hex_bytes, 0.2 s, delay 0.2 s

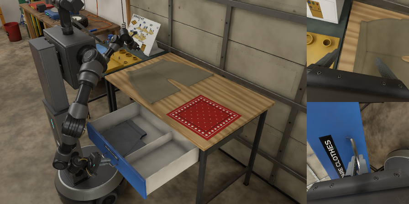R -297 1182 1129, 69 47 55, -36 89 -29, 10. L -142 916 2065, 46 82 34, 59 0 -81, 110. Base. Camera 1226, -1 56 83, 100 3 0

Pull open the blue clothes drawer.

8007FB8067E88027F8ACE7FB7F87FB800800800000800800800
